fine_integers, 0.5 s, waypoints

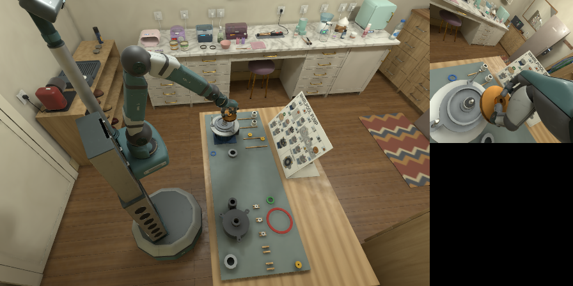R 533 -47 1102, 0 0 -100, 99 -13 0, 10, tips 18 29 107, 18 63 108, 6 45 63. Base. Camera 6 -718 1921, 34 53 -78, 84 -54 0
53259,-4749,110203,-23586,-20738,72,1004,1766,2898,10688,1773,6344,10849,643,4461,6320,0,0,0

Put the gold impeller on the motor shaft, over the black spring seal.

53473,-492,105853,-22738,-21716,-31,0,1778,4379,9898,2068,4768,9933,643,4463,6311,-4,0,-2
